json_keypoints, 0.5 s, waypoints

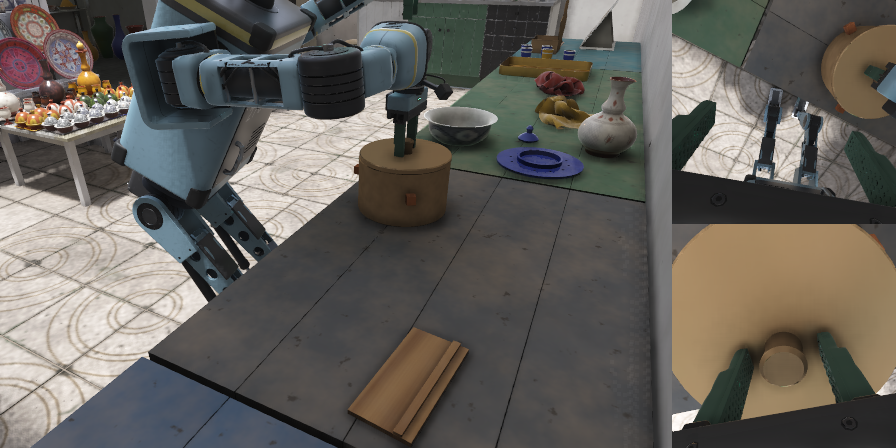R 468 -77 148, 0 -1 -100, -27 -96 1, 56. L 442 130 402, 0 0 -100, 0 -100 0, 110. Base. Camera 564 -1104 514, -21 85 -48, 97 23 -1
{"right": {"points": [467.7, -76.0, 268.1, 477.8, -40.4, 147.8, 457.2, -113.0, 148.3]}, "left": {"points": [442.5, 130.2, 522.1, 442.4, 64.6, 402.4, 442.4, 194.6, 401.8]}, "base": [0.0, 0.0, 0.000]}

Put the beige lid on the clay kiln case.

{"right": {"points": [453.7, -83.5, 308.5, 468.2, -32.9, 188.2, 439.3, -135.4, 188.8]}, "left": {"points": [442.4, 129.6, 522.5, 442.5, 64.6, 402.5, 442.7, 194.6, 402.5]}, "base": [0.1, -0.4, 0.000]}
